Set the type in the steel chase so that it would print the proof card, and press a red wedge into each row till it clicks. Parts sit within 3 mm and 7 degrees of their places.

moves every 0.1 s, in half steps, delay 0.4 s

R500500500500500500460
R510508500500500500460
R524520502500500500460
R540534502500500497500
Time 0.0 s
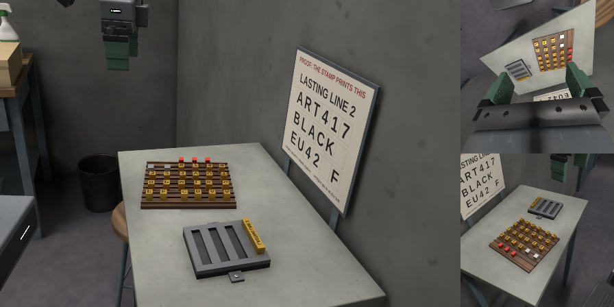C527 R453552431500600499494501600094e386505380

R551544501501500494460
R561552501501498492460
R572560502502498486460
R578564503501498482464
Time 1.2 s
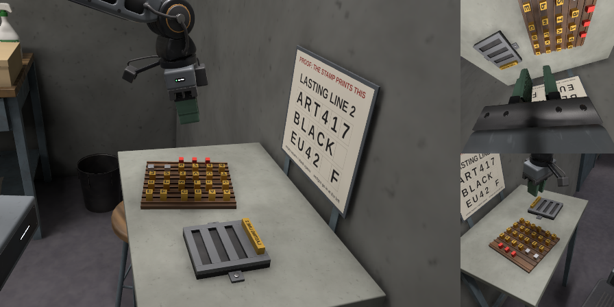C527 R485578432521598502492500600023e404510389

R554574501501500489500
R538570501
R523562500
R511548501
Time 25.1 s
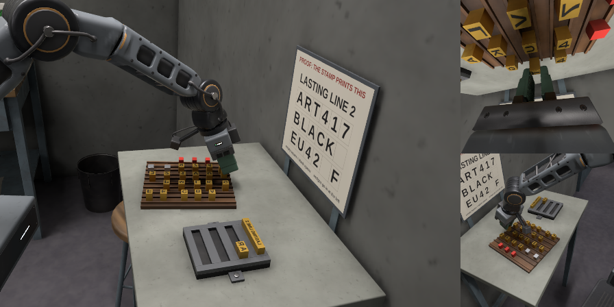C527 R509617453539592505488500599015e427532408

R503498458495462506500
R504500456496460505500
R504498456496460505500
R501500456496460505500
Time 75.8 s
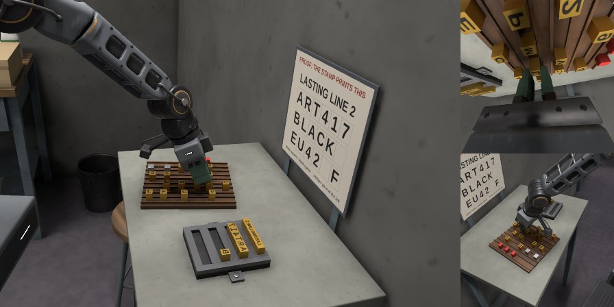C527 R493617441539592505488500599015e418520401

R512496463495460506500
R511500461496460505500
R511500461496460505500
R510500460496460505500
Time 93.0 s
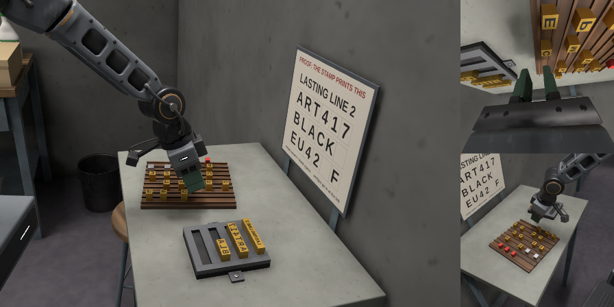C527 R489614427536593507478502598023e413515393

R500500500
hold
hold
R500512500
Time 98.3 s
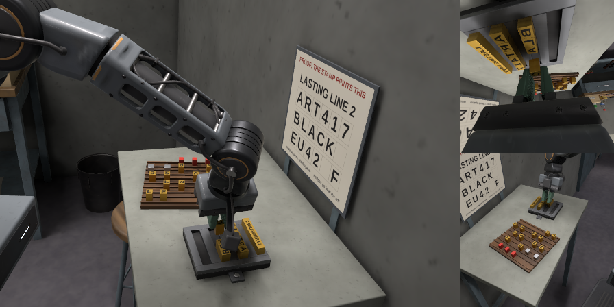C527 R502614397489592537404500471015e433527376

R500530500
R502534499500500503500
R502524499
R500518497
R502514496
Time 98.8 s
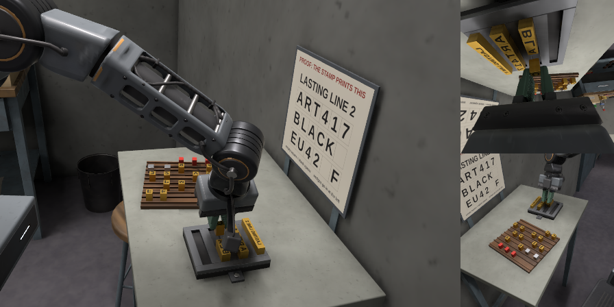C527 R502615397488592537404500470015e434528376

R502508499
R502504499
hold
hold
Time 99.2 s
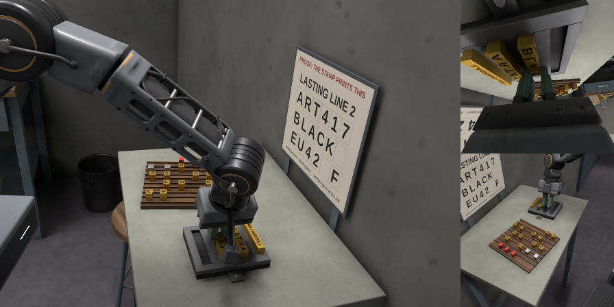C527 R502621397487592537404498470015e436530376

R502506499500500500510
R502506499500500500508
hold
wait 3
R498498501
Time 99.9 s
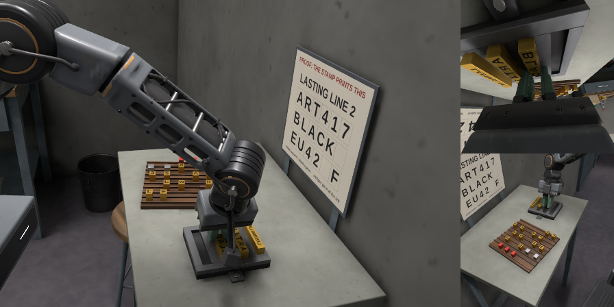C527 R502621397487592537404498470015e437531376

hold
hold
hold
R500484500
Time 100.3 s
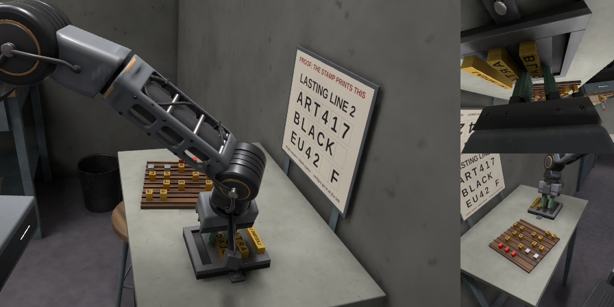C527 R502622397487592537404498470023e437531376

R500470503497502500500
R501468514494516499500
R501476527491530502500
R500484536490538503500
R498490537490538503500
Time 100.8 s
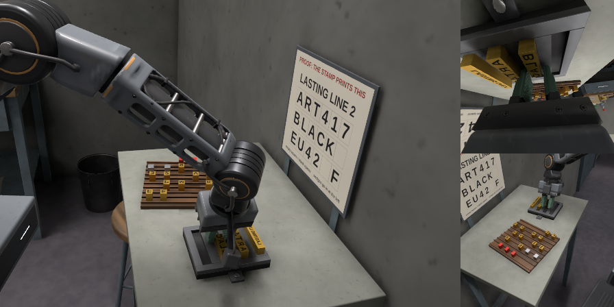C527 R502621397487592537404498471023e436530376

R501494537491538502500
R501498537493540500500
R501500537493540500500
R501498537494540499500
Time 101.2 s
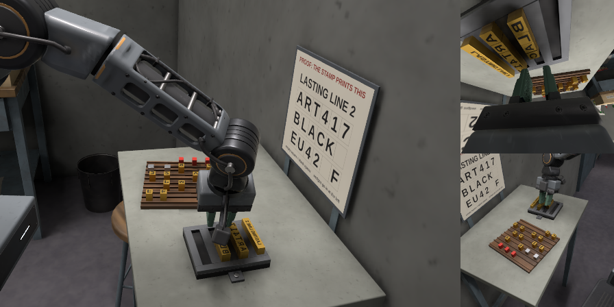C527 R502615402492594534401496489023e432526379

R501500537494540499500
R498500537494540499500
R500500536496540498500
R500498536498540497500
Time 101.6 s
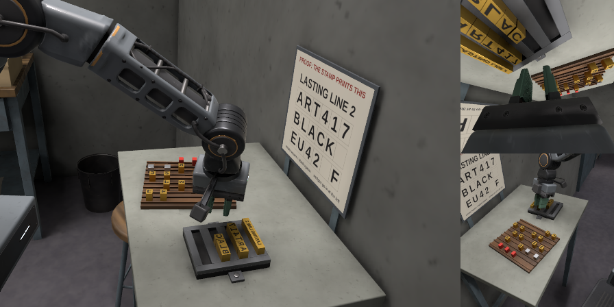C527 R502615410501596529402496518023e429524383

R498498534498540497500
R498500534499540496500
R498500534499540496500
R498498534501540494500
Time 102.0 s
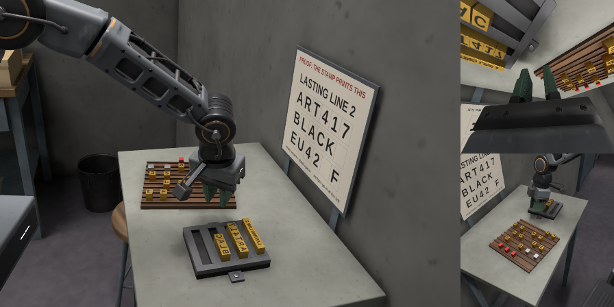C527 R502615417510597523411498546023e427523387

R497498532501540494500
R497498532502540493500
R497498532504540495500
R497498532505540494500
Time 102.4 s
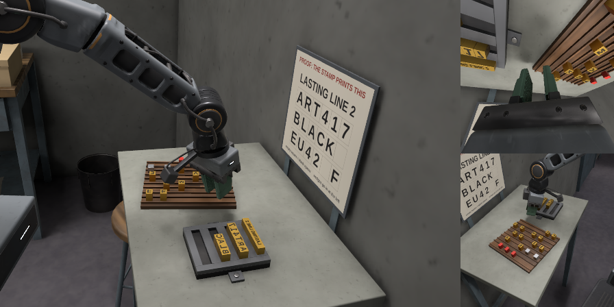C527 R502614425519597518428501570023e425522391

R497500532505540494500
R494500532507538492500
R494502532505538491500
R495504529505536491500
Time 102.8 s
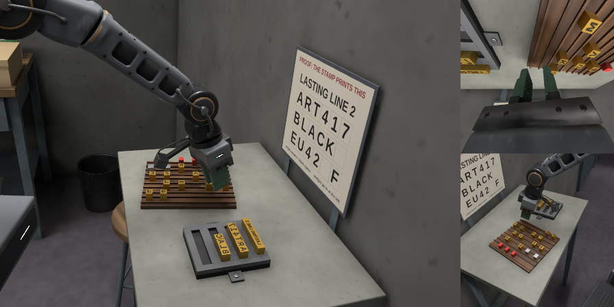C527 R502614432527595512451503587023e423522395

R495510524505524494500
R498514517
R499512508
hold
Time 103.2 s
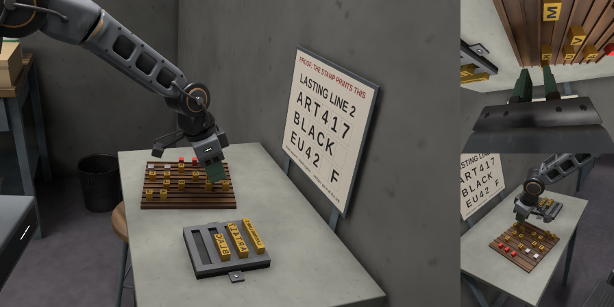C527 R501614439536593507478502597023e421522399

hold
hold
hold
R502510499
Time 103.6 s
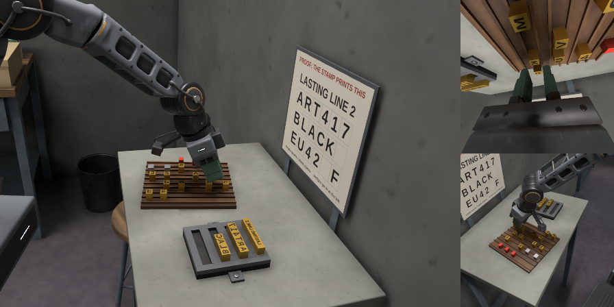C527 R500616443539592505488500599023e421523402

R503522498
R503526498
R500520500
hold
R500502500
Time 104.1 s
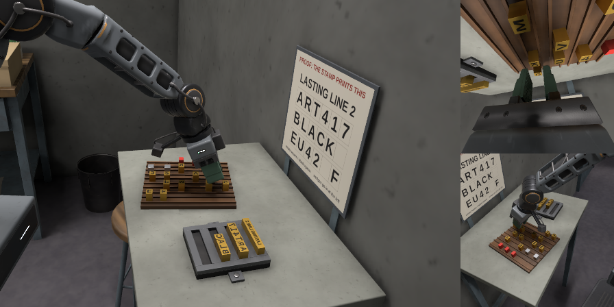C527 R500618442539592505488500599023e421524402

hold
hold
R500500500500500500477
hold
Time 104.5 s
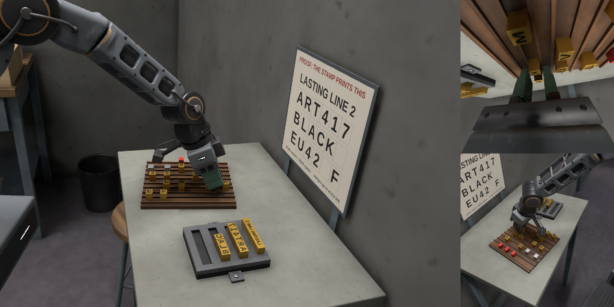C527 R500621442539592505488500599023e423525403

hold
hold
hold
hold
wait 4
